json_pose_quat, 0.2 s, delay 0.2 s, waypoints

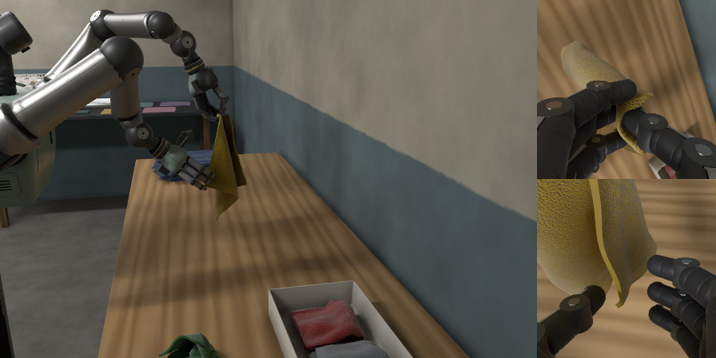R 559 59 238, 77 10 -63, 13 -99 0, 33, tips 0 -26 145, 23 25 146, 0 24 146, -23 25 146. L 617 126 418, 43 1 -90, 79 -50 37, 2, tips 0 6 143, 23 -2 144, 0 -13 147, -23 -4 145. Base. Camera 458 -1401 674, 19 94 -29, 98 -20 0
{"right": {"position": [0.559, 0.059, 0.238], "rotation": [0.027, -0.900, -0.059, -0.431], "gripper": 0.033, "thumb": [0.000, -0.026, 0.145], "index": [0.023, 0.025, 0.146], "middle": [0.000, 0.024, 0.146], "ring": [-0.023, 0.025, 0.146]}, "left": {"position": [0.617, 0.126, 0.418], "rotation": [0.107, 0.843, 0.491, 0.192], "gripper": 0.002, "thumb": [0.000, 0.006, 0.143], "index": [0.023, -0.002, 0.144], "middle": [0.000, -0.013, 0.147], "ring": [-0.023, -0.004, 0.145]}, "base": [0.000, 0.000, 0.000]}

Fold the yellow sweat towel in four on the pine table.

{"right": {"position": [0.573, 0.058, 0.224], "rotation": [0.028, -0.899, -0.059, -0.432], "gripper": 0.034, "thumb": [0.000, -0.027, 0.145], "index": [0.023, 0.025, 0.147], "middle": [0.000, 0.025, 0.147]}, "left": {"position": [0.618, 0.124, 0.418], "rotation": [0.107, 0.842, 0.492, 0.191], "gripper": 0.000, "thumb": [0.000, -0.004, 0.138], "index": [0.023, -0.001, 0.144], "middle": [0.000, -0.002, 0.143], "ring": [-0.023, -0.001, 0.143]}}
